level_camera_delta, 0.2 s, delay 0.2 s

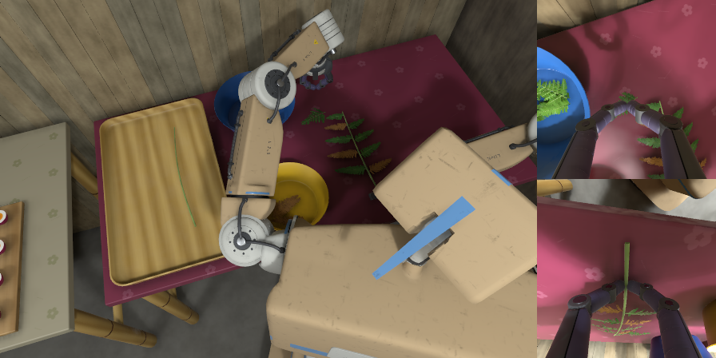R 258 931 460, -15 91 39, -93 0 -36, 1, tips 0 -10 145, 0 7 146. L 94 831 767, 9 96 25, 100 -8 -4, 0, tips 0 8 146, 0 -6 147. Base. Camera 949, -5 88 48, 100 6 0

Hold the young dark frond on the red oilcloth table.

R502500496500500500499t500505498i500493497 L500500500t500495498i500507497 B500500500
